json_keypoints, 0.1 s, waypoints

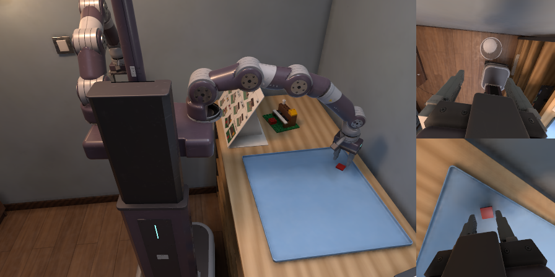R 62 -749 50, 9 -8 -99, -68 -73 -1, 44. L 477 225 197, 0 0 -100, 0 -100 0, 94. Base. Camera -848 -235 886, 79 3 -62, 1 -100 -4
{"right": {"points": [51.1, -739.5, 169.5, 84.1, -725.3, 50.6, 40.2, -772.5, 50.2]}, "left": {"points": [477.1, 225.1, 316.6, 477.0, 168.2, 196.6, 477.0, 282.2, 196.7]}, "base": [0.0, 0.0, 0.000]}

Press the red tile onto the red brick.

{"right": {"points": [51.0, -742.0, 150.3, 83.9, -727.7, 31.4, 40.1, -774.9, 31.0]}, "left": {"points": [477.4, 225.9, 316.3, 477.3, 168.9, 196.3, 477.3, 282.9, 196.3]}, "base": [0.4, 0.0, 0.000]}
